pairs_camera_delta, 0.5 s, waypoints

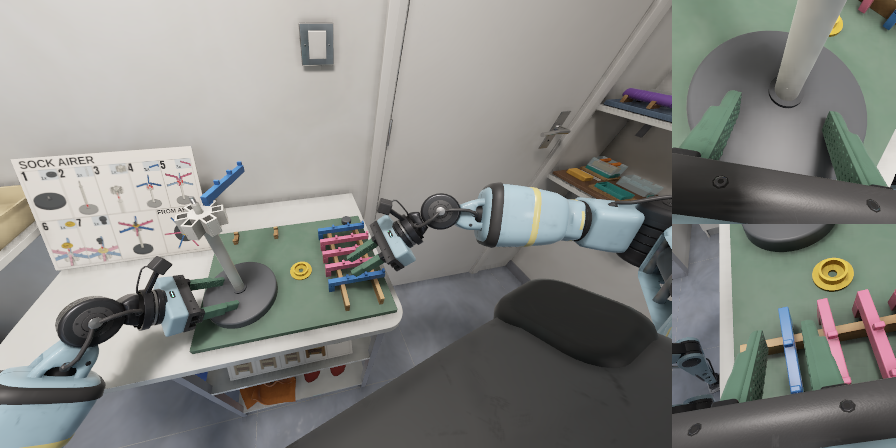R 44 91 511, -77 55 31, -20 -67 71, 30. L -255 159 514, 60 5 80, 67 50 -54, 70. Base. Head -26 43. Camera 526, 0 -73 -68

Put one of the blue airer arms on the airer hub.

R: position x=+3 y=+16 z=+12 rotation rx=+0.0 ry=+0.6 rz=+0.0 | L: position x=+0 y=+0 z=+0 | base forward=+0 left=+0 turn_left=+0.0
